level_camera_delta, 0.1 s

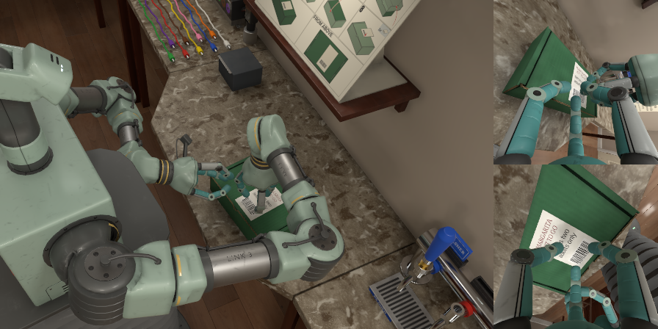R 93 973 689, 0 100 0, -83 0 -56, 44, tips 0 -30 147, 26 15 147, -26 15 147. L 11 959 729, 91 37 18, 37 -93 7, 19, tips 0 17 147, 15 -9 147, -15 -9 147. Base. Camera 1075, 5 77 63, 100 -7 0

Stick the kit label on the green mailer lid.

R495513497500500500501t500500500i500500500m500500499 L500500500500500500501t500500500i500500500m501500500 B500500500
